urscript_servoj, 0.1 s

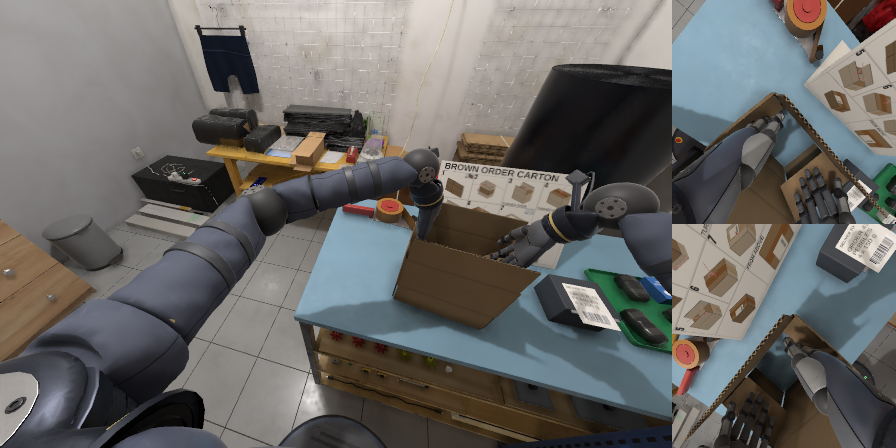R joints 65 53 -55 96 90 -81 132, 574 -189 1007, 16 88 -44, 9 -45 -89, 27, tips 55 104 75, 27 141 100, 4 150 105, -18 144 98, -40 122 85. L joints 80 8 -75 73 85 -73 144, 578 -146 1005, -4 -90 -44, -18 -42 89, 28, tips 55 -104 74, 27 -143 97, 5 -151 103, -17 -145 98, -40 -122 86. Torso joints 681. Base. Head 17 43. Camera 129 24 1398, 70 22 -68, 30 -96 0
servoj([1.1381, 0.9212, -0.9629, 1.6835, 1.5724, -1.4154, 2.3036]) # right
rq_move(183) # right
set_thumb([0.055, 0.104, 0.075]) # right
set_index([0.027, 0.141, 0.100]) # right
set_middle([0.004, 0.150, 0.105]) # right
set_ring([-0.018, 0.144, 0.098]) # right
set_little([-0.040, 0.122, 0.085]) # right
servoj([1.4032, 0.1362, -1.3098, 1.2787, 1.4852, -1.2799, 2.5095]) # left
rq_move(180) # left
set_thumb([0.055, -0.104, 0.074]) # left
set_index([0.027, -0.143, 0.097]) # left
set_middle([0.005, -0.151, 0.103]) # left
set_ring([-0.017, -0.145, 0.098]) # left
set_little([-0.040, -0.122, 0.086]) # left
set_torso([0.681])
set_base([0.000, 0.000, 0.0000])
set_head([0.3002, 0.7493])

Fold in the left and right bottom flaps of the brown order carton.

servoj([1.1569, 0.9274, -1.0136, 1.6860, 1.5226, -1.4342, 2.3232]) # right
rq_move(182) # right
set_thumb([0.056, 0.103, 0.075]) # right
set_index([0.027, 0.140, 0.100]) # right
set_middle([0.002, 0.153, 0.102]) # right
set_ring([-0.018, 0.145, 0.097]) # right
servoj([1.4121, 0.1355, -1.3470, 1.2704, 1.4596, -1.3102, 2.5271]) # left
rq_move(173) # left
set_index([0.027, -0.143, 0.098]) # left
set_middle([0.005, -0.156, 0.097]) # left
set_ring([-0.017, -0.145, 0.097]) # left
set_base([0.000, 0.000, -0.0003])
set_head([0.2985, 0.7493])
